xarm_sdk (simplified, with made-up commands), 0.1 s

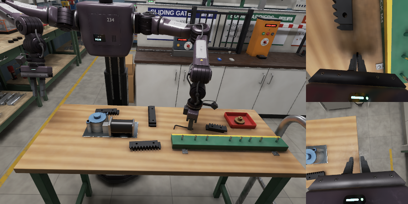R 452 -248 168, 38 0 -93, 0 -100 0, 22. L 471 453 12, 0 0 -100, 95 -31 0, 5. Base. Camera 1147 228 587, -84 4 -54, 2 100 5
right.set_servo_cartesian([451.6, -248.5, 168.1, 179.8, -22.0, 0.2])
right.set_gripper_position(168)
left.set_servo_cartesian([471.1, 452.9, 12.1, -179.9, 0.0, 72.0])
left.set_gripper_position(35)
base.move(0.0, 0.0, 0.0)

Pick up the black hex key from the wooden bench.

right.set_servo_cartesian([451.7, -248.1, 168.3, 179.8, -22.0, 0.2])
left.set_servo_cartesian([471.0, 451.6, 27.9, -179.9, 0.1, 72.0])
left.set_gripper_position(0)
base.move(-0.1, 0.1, 0.0)
